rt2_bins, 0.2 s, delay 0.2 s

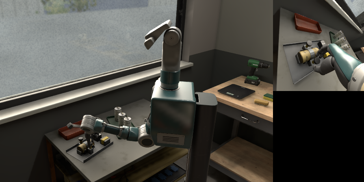R 499 -290 897, 0 -1 -100, 18 -98 1, 34, tips 15 22 124, 24 71 125, 6 72 125, -10 40 66, -21 39 60. Base. Camera 31 973 1800, 14 -91 -39, -99 -16 1

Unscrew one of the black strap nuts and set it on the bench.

0 128 127 128 128 128 167 208 128 126 128 128 130 128 128 131 128 128 128 128 128 128 128 128 128 128
